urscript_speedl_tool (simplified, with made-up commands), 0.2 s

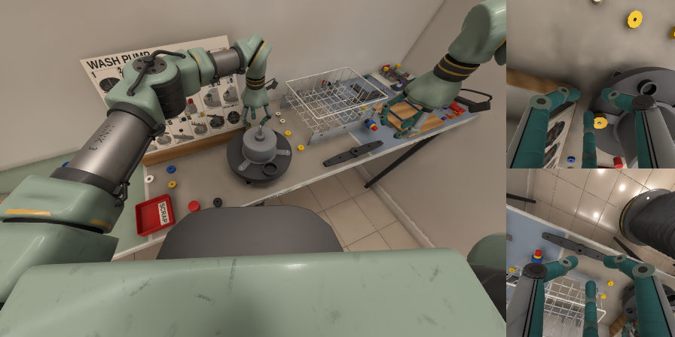R 413 347 360, 0 100 1, -96 0 -27, 45, tips 0 -30 147, 26 15 146, -26 15 146. L 6 460 507, 0 100 0, 94 0 -34, 38, tips 0 27 146, 23 -13 146, -22 -16 146. Base. Camera 557, 0 85 53, 100 0 0

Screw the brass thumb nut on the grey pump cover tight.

right: speedl(in_tool([0.002, -0.001, 0.000, 0.00, 0.00, 0.00]), a=5)
right: rq_move(175)
right: set_thumb([0.000, 0.000, 0.000])
right: set_index([0.000, 0.000, 0.000])
right: set_middle([0.000, 0.000, 0.000])
left: speedl(in_tool([-0.038, 0.073, -0.002, 0.00, 0.00, 0.00]), a=5)
left: rq_move(189)
left: set_thumb([0.000, 0.000, 0.000])
left: set_index([0.000, 0.000, 0.000])
left: set_middle([0.000, 0.000, 0.000])
set_base([0.000, 0.000, 0.00])
